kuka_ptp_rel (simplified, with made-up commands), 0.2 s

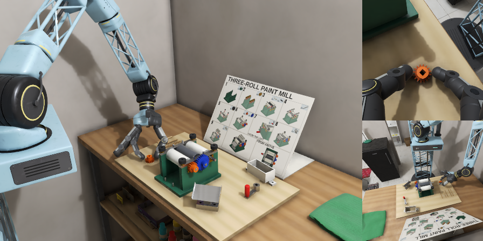R joints -49 54 -17 110 -7 51 -119, 482 193 44, -25 -56 -79, -93 36 4, 33, tips 0 -29 176, 30 122 159, 0 27 178, -30 124 157. Torso joints 577. Base. Camera 84 -971 720, 39 83 -41, 89 -45 -6

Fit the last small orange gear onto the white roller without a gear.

GRIP(24.4)
SET_thumb({thumb_x 0.0, thumb_y 6.0, thumb_z -0.1})
SET_middle({middle_x 0.0, middle_y -4.7, middle_z 0.0})
